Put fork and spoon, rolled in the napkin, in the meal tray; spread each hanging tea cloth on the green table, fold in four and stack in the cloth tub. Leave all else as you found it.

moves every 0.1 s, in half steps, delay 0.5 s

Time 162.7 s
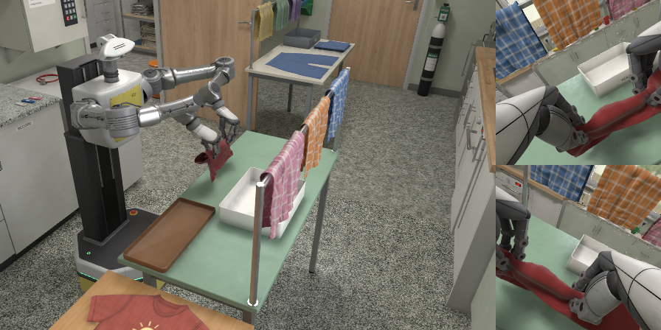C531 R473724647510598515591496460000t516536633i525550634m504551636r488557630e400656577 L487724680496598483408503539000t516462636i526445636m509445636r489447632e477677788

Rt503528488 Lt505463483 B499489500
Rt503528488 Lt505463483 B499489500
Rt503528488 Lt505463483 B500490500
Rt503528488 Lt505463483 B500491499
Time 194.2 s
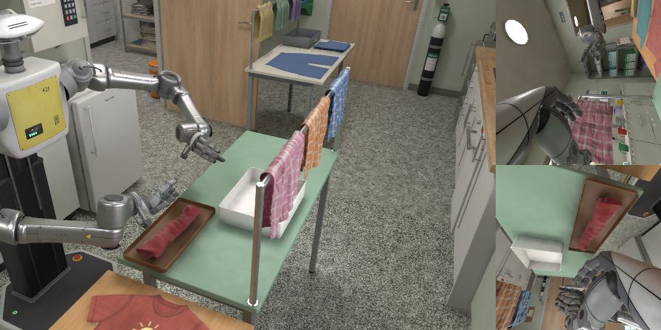C531 R452686522570473566482583553059t512513634i525588635m506589635r488589631e334676468 L482693580583525451530555578059t512487634i525411636m507412635r488411631e418669703

R502506487528512516500 L501504489501508485500
R502504487529512518500 L501504489501508485500
R504506486531512517500 L501504489504510486500
R504506486530512515500 L503504491504510486500
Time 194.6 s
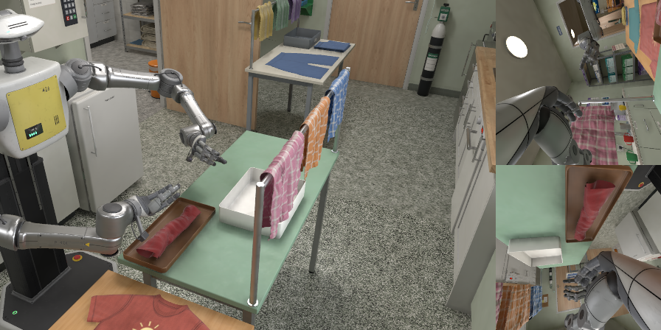C531 R454687519579470554477567571059t512513634i525588635m506589635r488589631e332681470 L483694578582518446540549577059t512487634i525411636m507412635r488411631e421665700

R501508485530512515500 L503506489504508486500
R502506487530512515500 L500508487504508486500
R502508487530512515500e494520508 L500504487504508486500
R501506485530512515500 L501504489503510484500
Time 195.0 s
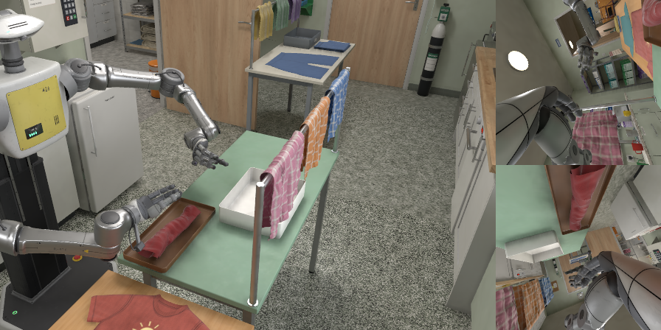C531 R455688516587471540477548585059t512513634i525588635m506589635r488589631e330686471 L483695576580510441550543575059t512487634i525411636m507412635r488411631e423663696

R501508483530512515500 L503506489503510484500
R501508485532512515500 L502504487504508486500
R501510485532512515500 L503504489504508486500
R499510485530510515500 L503504489502508487500
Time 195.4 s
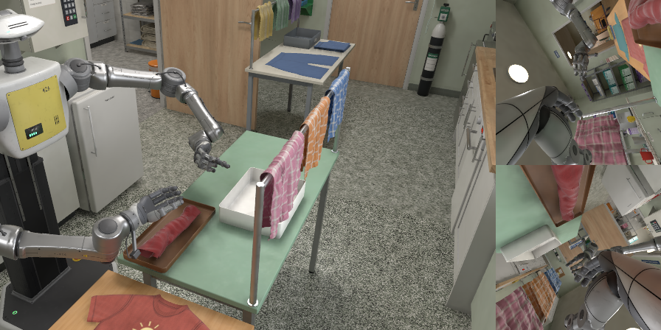C531 R457690512593474527480525595059t512513634i525588635m506589635r488589631e328691473 L484696573576504436559536572059t512487634i525411636m507412635r488411631e425662692

R499508485528510514500 L501504489502508487500
R500506487523508512500 L501504491503506489500
R499506492517506507500 L500502494502504493500
R498504494512506505500 L498500494501504496500
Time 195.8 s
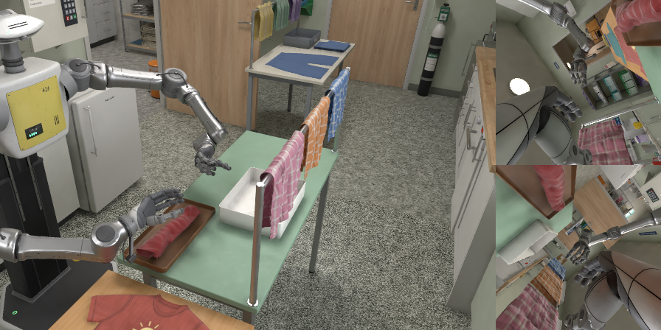C531 R458693508597480514486501599059t512513634i525588635m506589635r488589631e325696474 L485698570572497431567527569059t512487634i525411636m507412635r488411631e427661687

hold
R497498499
R498498501500500500500
hold
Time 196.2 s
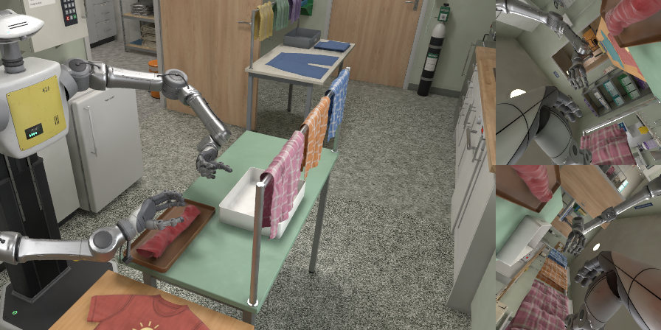C531 R458695505599488505493482598059t512513634i525588635m506589635r488589631e323700476 L485699568568492427573520565059t512487634i525411636m507412635r488411631e429662683

hold
B505501500
B515504501
B526506501
B535508501
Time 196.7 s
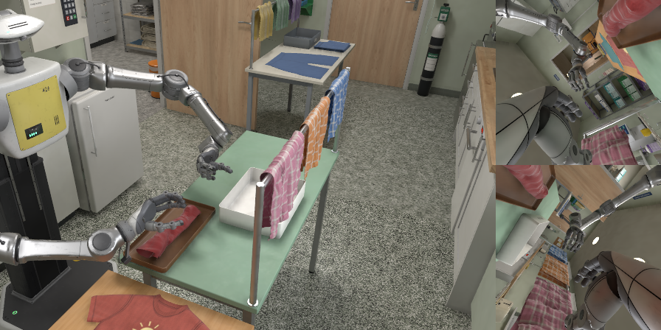C531 R458696504599490502496478598059t512513634i525588635m506589635r488589631e323701477 L485699567567492426574519565059t512487634i525411636m507412635r488411631e429661683

B542510501
B547511502
B548511502
B546511501
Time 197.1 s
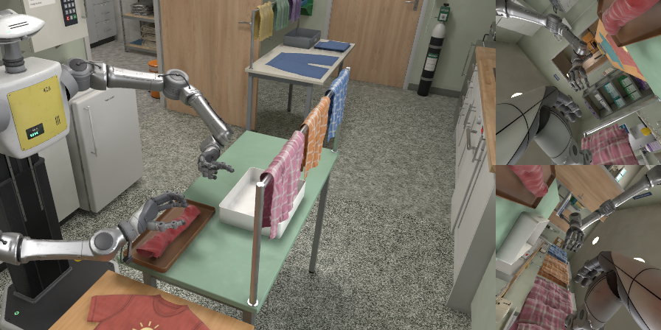C531 R463695503599489502496478598059t512513634i525588635m506589635r488589631e329701476 L490698567567491426574519565059t512487634i525411636m507412635r488411631e434662682

B542510501
B536508501
B527506501
B516504501
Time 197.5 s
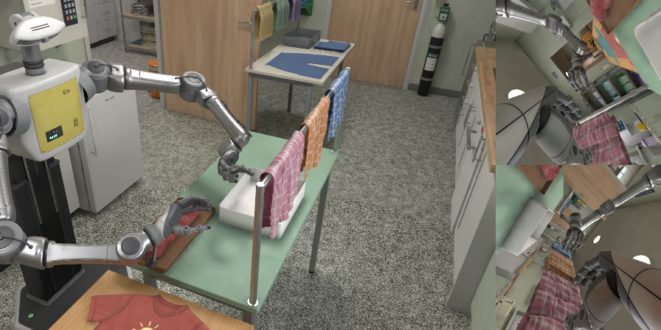C531 R483696501599490503495478598059t512513634i525588635m506589635r488589631e348701472 L510699564567492426573519565059t512487634i525411636m507412635r488411631e452662679

R492494501
hold
hold
hold
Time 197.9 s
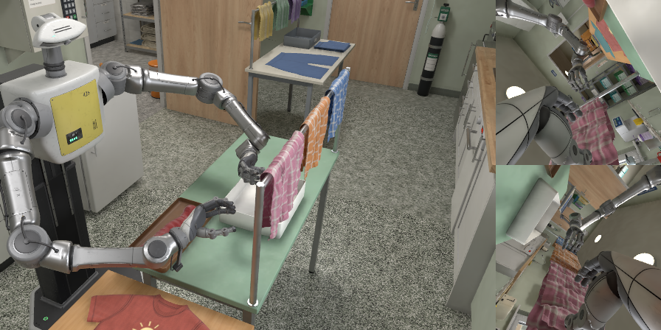C531 R499696498599490503495478598059t512513634i525588635m506589635r488589631e363701470 L526699562567492427573519565059t512487634i525411636m507412635r488411631e467661677

hold
hold
hold
hold
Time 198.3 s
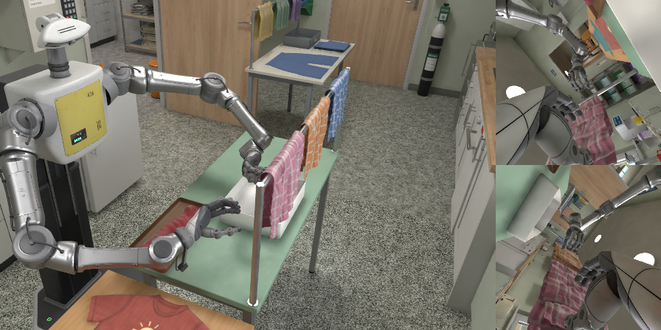C531 R499695499599489503495479598059t512513634i525588635m506589635r488589631e364701469 L526698562567491427573519565059t512487634i525411636m507412635r488411631e469661677

hold
hold
R502498499 L501498497
R504498501 L504498492
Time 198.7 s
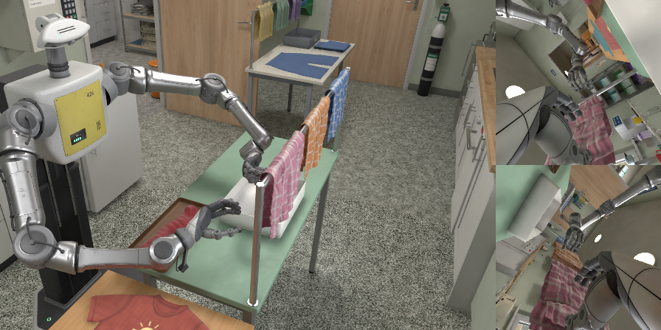C531 R500696498599490503495478597059t512513634i525588635m506589635r488589631e365701470 L527699562568492427573519565059t512487634i525411636m507412635r488411631e469661677

R509498501 L508498487
R513496500 L512498484
R518496498 L517498480
R522498495500502500500 L520500479
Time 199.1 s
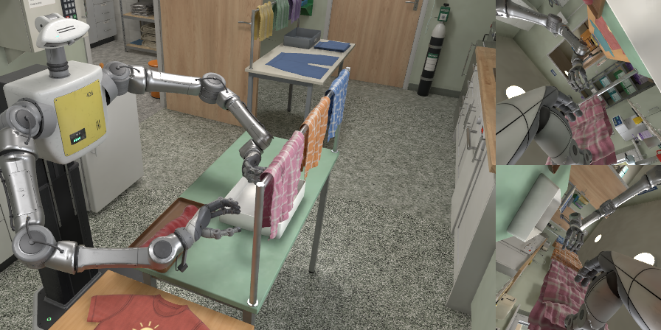C531 R500696498599490503495478597059t512513634i525588635m506589635r488589631e365701470 L527699562568492427573519565059t512487634i525411636m507412635r488411631e469661676

R525498494 L524500477
R527496493 L524498477e510496448
R527496493 L525496479e510492446
R527496493 L528496482e507500449
